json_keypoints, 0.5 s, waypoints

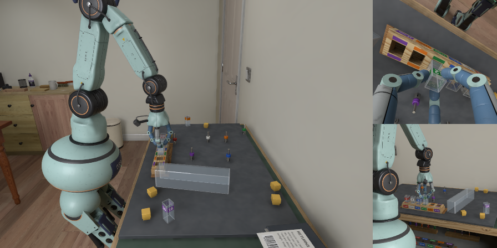R 275 -63 100, 2 4 -100, 2 100 4, 24, tips 0 -18 145, 19 9 146, -18 10 146. Base. Camera 392 -961 529, 0 93 -36, 100 0 -2
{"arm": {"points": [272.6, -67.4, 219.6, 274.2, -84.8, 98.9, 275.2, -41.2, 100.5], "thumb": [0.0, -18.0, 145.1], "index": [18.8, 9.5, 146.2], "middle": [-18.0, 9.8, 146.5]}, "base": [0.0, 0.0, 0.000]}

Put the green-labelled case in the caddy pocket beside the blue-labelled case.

{"arm": {"points": [272.7, -67.5, 199.2, 274.5, -77.5, 78.7, 275.2, -48.6, 79.8], "thumb": [0.0, -10.4, 141.8], "index": [3.8, 4.5, 139.2], "middle": [-3.4, 4.2, 140.2]}, "base": [0.0, -0.1, 0.000]}
